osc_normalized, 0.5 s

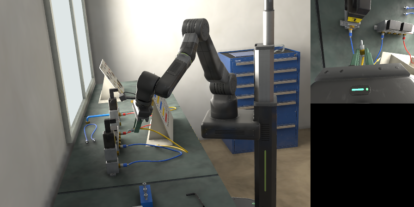R 364 551 177, 37 -15 -92, 47 -82 32, 14. Base. Camera -164 1883 678, 30 -92 -27, -95 -29 -8

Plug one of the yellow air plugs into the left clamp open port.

[0.106, 0.185, -0.501, -0.033, -0.011, -0.192, 1.00, 0.000, 0.000, 0.000]
